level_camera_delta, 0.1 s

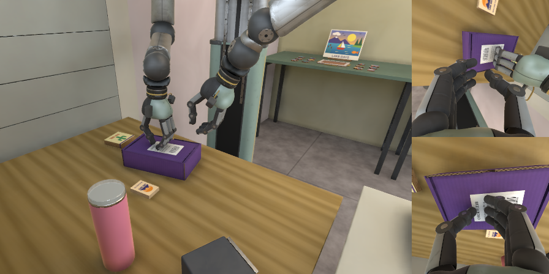R -148 386 732, -6 100 -1, 94 6 -34, 13, tips 0 -16 145, 23 16 147, 0 15 147, -23 16 147. L -15 301 686, -46 87 17, -82 -49 29, 14, tips 0 17 145, 23 -15 146, 0 -15 146, -23 -15 146. Base. Camera 464, 1 45 89, 100 -2 0

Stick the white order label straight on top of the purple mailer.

R500502500500500500501t500500500i500500500m500500500r500500500 L512477495500500500499t500500500i500500500m500500500r500500500 B500500500
